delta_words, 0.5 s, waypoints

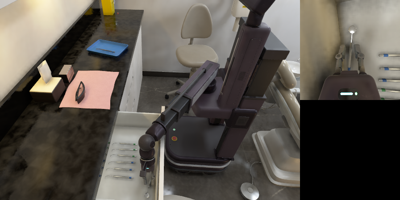R -1 883 399, 5 86 -50, -99 12 10, 21. Camera 914, 0 68 73, 100 0 0

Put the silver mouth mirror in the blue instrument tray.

R left 1 down 18 near 1 tipaway 13 ccw 1 tipright 1
